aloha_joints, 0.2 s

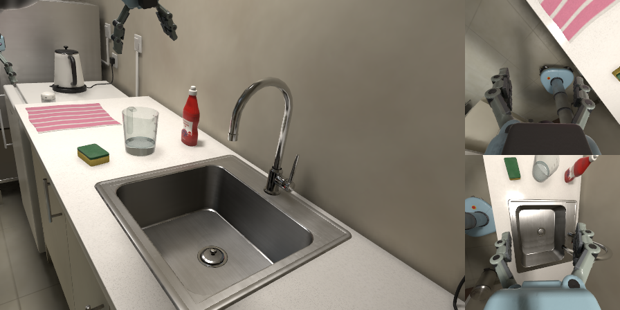R joints 15 114 136 -80 64 -2, 370 -359 579, 43 3 -90, 68 -67 30, 104. L joints 53 0 62 0 -114 0, 614 241 355, 0 0 -100, 0 -100 0, 104. Torso joints 601. Camera -368 -638 687, 91 6 -42, 13 -98 13
[0.925, 0.000, 1.077, 0.000, -1.998, 0.000, 1.00, 0.256, 1.996, 2.374, -1.389, 1.111, -0.038, 1.00, 0.601]

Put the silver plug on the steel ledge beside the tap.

[0.927, 0.000, 1.073, -0.001, -1.996, 0.000, 1.00, 0.253, 1.998, 2.372, -1.389, 1.108, -0.039, 0.96, 0.601]
